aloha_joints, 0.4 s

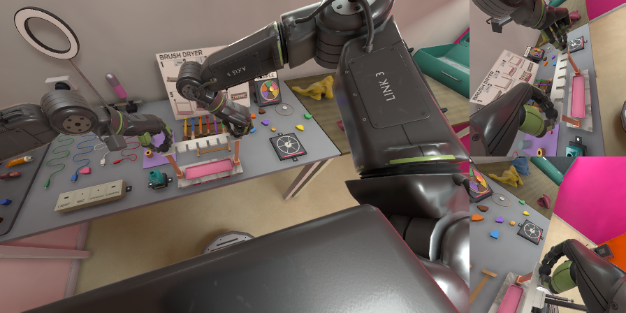R joints 111 13 -118 94 -76 103 -9, 442 -123 226, 0 0 -100, -14 -99 0, 18, tips 15 31 124, 23 63 125, 6 64 125, -10 41 59, -21 40 54. L joints 98 54 -100 117 87 -48 9, 444 122 228, 1 0 -100, -56 83 0, 18, tips 15 -30 124, 24 -64 126, 6 -63 125, -10 -40 59, -21 -40 53. Torso joints 448. Base. Head -16 56. Camera 92 -17 624, 53 -15 -83, -27 -96 0
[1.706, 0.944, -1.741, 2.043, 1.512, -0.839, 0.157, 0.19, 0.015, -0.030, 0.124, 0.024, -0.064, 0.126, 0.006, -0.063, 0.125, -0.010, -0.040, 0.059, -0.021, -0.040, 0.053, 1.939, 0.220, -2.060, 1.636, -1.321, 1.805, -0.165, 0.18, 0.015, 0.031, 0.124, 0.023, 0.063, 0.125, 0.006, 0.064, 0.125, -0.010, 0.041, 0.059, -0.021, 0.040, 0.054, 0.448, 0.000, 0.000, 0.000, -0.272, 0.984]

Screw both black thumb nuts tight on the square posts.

[1.603, 0.877, -1.628, 1.819, 1.971, -0.999, -0.685, 0.04, 0.016, -0.038, 0.122, 0.023, -0.058, 0.124, 0.006, -0.060, 0.124, -0.011, -0.042, 0.057, -0.021, -0.041, 0.051, 1.878, 0.210, -2.054, 1.423, -1.089, 1.864, 0.165, 0.04, 0.017, 0.041, 0.121, 0.023, 0.058, 0.124, 0.006, 0.058, 0.123, -0.010, 0.041, 0.057, -0.021, 0.041, 0.052, 0.450, 0.000, 0.000, 0.000, -0.272, 0.984]
